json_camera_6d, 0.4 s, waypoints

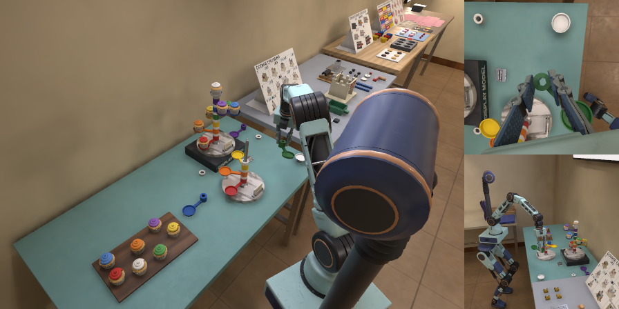R 232 -65 1323, 5 61 79, 92 28 -27, 28. Base. Camera 996, 4 -76 -64
{"arm": {"position": [0.232, -0.065, 1.323], "rotation": [0.383, -0.745, 0.546, 0.923, 0.279, -0.266], "gripper": 0.028}, "base": [0.000, 0.000, 0.000]}

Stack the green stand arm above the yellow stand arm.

{"arm": {"position": [0.204, -0.091, 1.275], "rotation": [-0.061, -0.794, 0.605, 0.997, -0.015, 0.081], "gripper": 0.000}, "base": [0.000, 0.000, 0.000]}
